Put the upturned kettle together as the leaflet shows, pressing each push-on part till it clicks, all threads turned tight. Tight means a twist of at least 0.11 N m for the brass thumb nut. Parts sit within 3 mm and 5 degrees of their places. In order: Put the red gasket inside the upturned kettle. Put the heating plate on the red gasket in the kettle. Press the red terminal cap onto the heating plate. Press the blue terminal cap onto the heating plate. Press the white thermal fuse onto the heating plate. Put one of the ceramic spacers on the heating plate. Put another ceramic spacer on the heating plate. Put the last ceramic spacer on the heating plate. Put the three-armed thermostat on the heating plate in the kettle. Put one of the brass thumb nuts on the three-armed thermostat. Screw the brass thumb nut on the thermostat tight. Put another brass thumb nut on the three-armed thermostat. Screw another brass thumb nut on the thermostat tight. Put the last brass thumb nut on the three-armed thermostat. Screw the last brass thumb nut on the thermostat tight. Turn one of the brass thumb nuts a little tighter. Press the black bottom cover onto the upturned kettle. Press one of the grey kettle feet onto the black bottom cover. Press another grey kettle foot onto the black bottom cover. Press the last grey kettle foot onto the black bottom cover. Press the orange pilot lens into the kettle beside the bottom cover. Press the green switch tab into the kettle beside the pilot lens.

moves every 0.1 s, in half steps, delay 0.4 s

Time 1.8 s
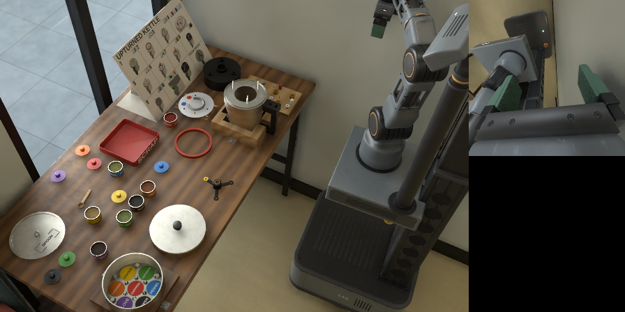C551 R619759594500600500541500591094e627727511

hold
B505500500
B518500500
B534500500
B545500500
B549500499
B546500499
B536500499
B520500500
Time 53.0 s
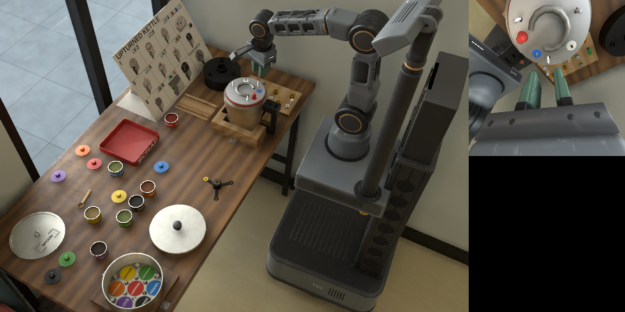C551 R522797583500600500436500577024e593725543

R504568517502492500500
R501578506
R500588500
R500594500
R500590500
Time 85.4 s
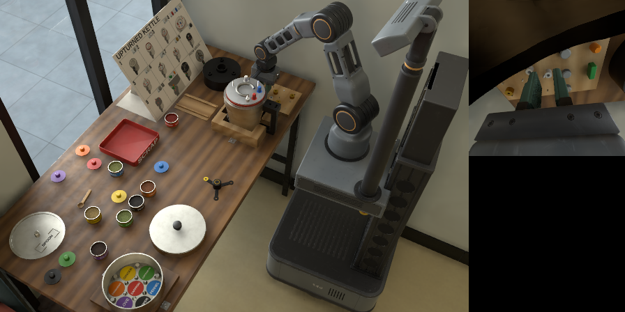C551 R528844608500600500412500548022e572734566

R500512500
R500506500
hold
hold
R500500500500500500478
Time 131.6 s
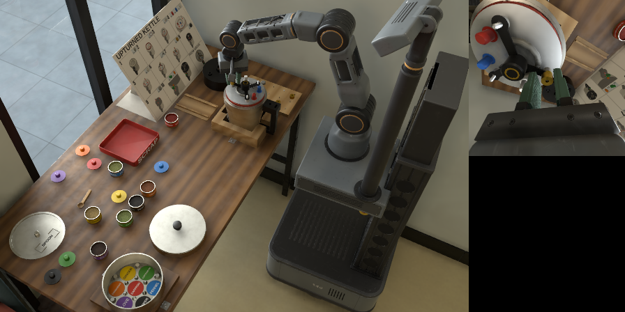C551 R498808581500600500403500475023e572730550

hold
R500500500500500500476
hold
hold
hold
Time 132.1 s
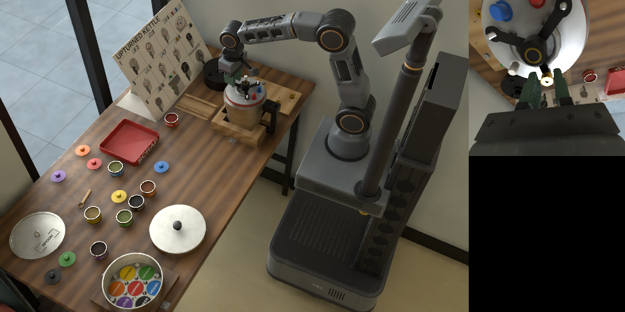C551 R498808581500600500443500418023e572730550

hold
hold
hold
hold
R500500500500546500500
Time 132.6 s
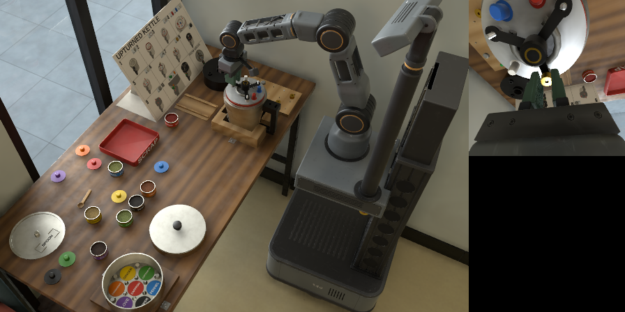C551 R498808581500600500443500418016e572730550

R500500500500594500500
R500500500500608500500
R500500500500608500500
R500500500500610500500
R500500500500610500500
R500500500500610500500
R500500500500610500500
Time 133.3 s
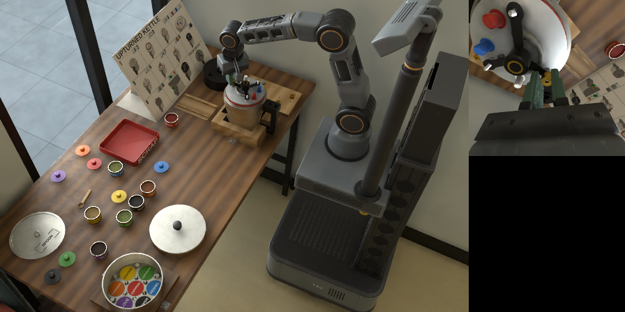C551 R498808581500600500405500470016e572730550

R500500500500610500500
R500500500500610500500
R502500500500610500500
R502500500500610500500
R500500500500610500500
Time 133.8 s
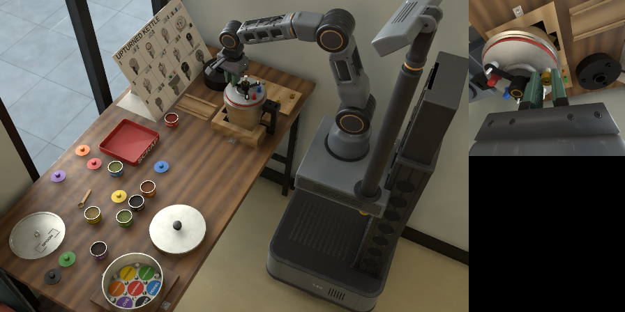C551 R498808581500600500426500567016e572730550

R500500500500608500500
R500500500500610500500
R500500500500610500500
R500500500500608500500
R500500498500610500500
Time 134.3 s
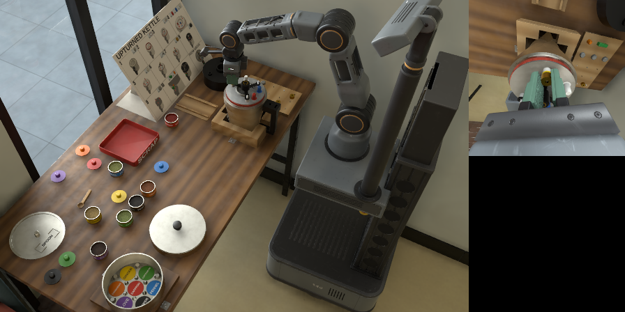C551 R498808581500600500521500598016e572730551

R500500498500610500500
R500500500500610500500
R500500500500610500500
R500500500500610500500
R500500500500610500500
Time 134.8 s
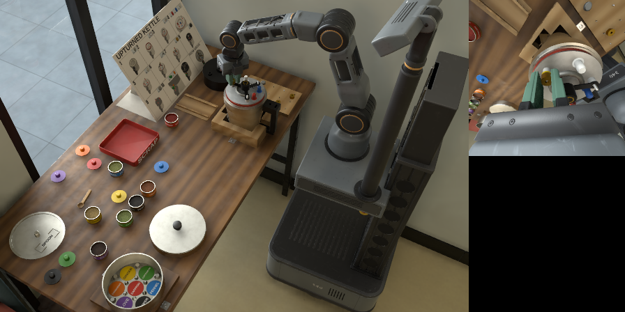C551 R498808581500600500595500531016e572730551

R500500500500608500500
R500500500500608500500
R500500500500610500500
R500500500500610500500
R500500500500602500510
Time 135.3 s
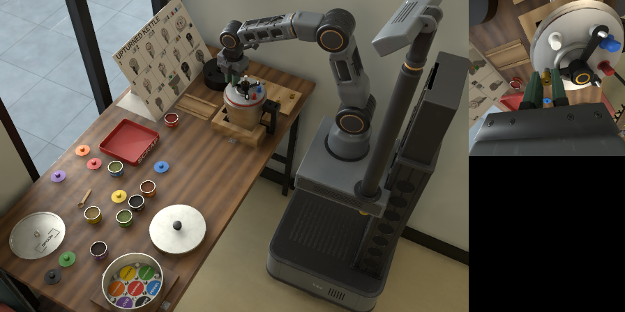C551 R498808581500600500575500434016e572730550

R500500500500564500507
R500500500500522500500
hold
hold
hold
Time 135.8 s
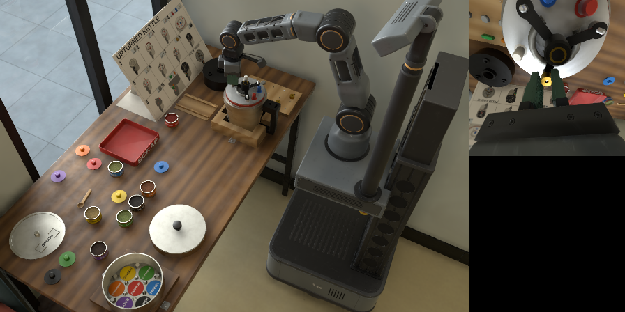C551 R498808581500600500488500401016e572730550

R500500500500492500500
R500500500500454500500
R500498500500414500500
R500498500500394500500
R500500500500390500500
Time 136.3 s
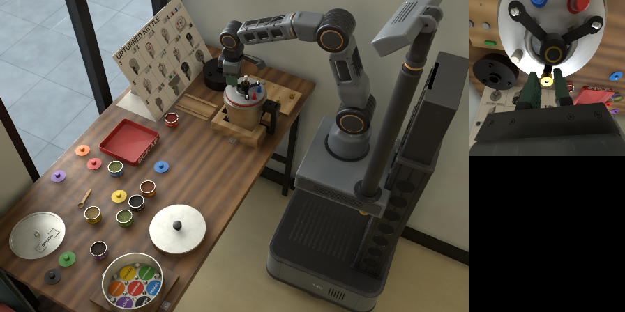C551 R498808581500600500484500401023e572730550

R500500500500390500500
R500500500500390500500
R500500500500390500500
R500500500500392500500
R500500500500392500500
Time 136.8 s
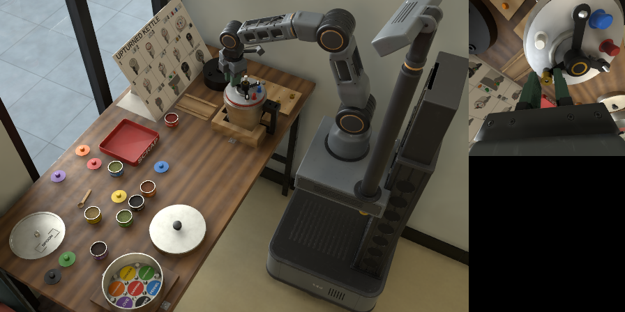C551 R498808581500600500564500423023e572730550

R500500500500390500500
R500500502500390500500
R501500502500390500500
R502500500500390498500
R500500500500390498500
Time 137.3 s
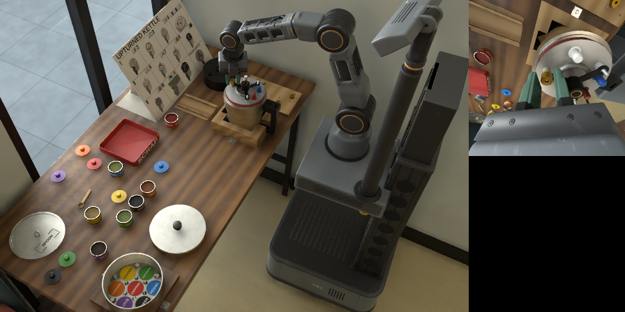C551 R498808581500600500599500517023e572730550

R498500500500390500500
R500500500500392500500
R500498500500392500500
R500500500500390500500
R500500500500390500500
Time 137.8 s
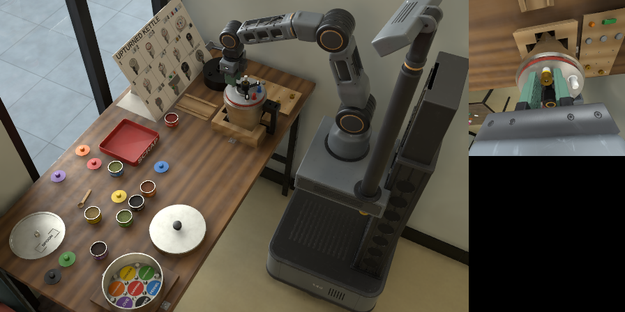C551 R498808581500600500535500594023e572730551

R500500500500390500500
R500500500500390500500
R500500500500390500500
R500500500500392500500
R500498500500392500500
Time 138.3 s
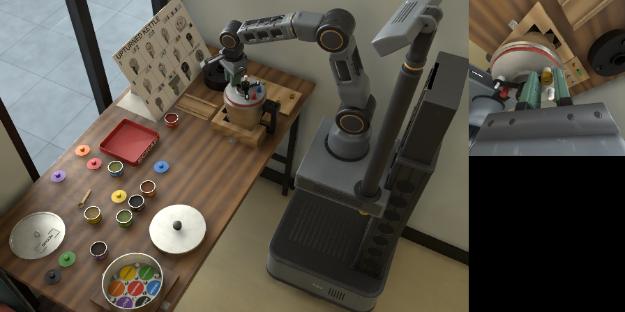C551 R498808581500600500437500578023e572730550

R500498500500390500500
R500500500500390500500
R500500500500390500500
R500500500500398500500
R500500500500436500500
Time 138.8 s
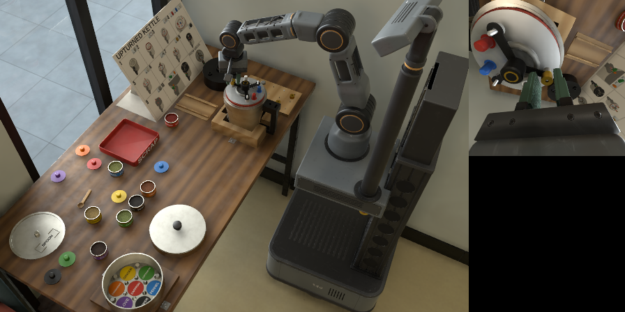C551 R498808581500600500401500485023e572730550

hold
hold
R500500500500500500476
hold
hold
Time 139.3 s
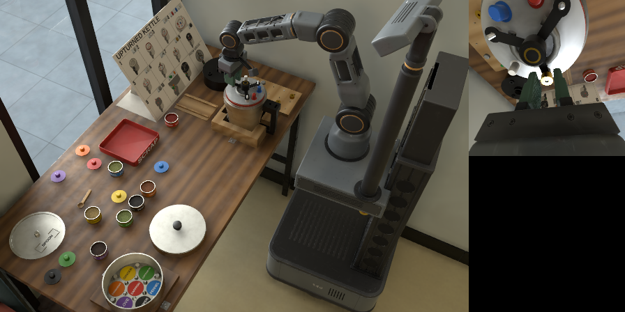C551 R498808581500600500443500418023e572730550

hold
hold
hold
hold
hold
R500500500500546500500
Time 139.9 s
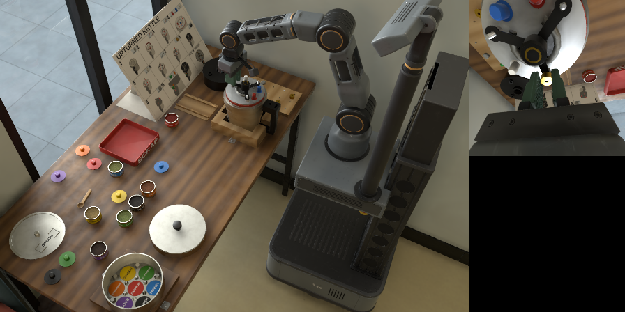C551 R498808581500600500443500418017e572730550

R500500500500594500500
R500500500500608500500
R500500500500608500500
R500500500500610500500
R500500500500610500500
R500500500500610500500
R502500500500610500500
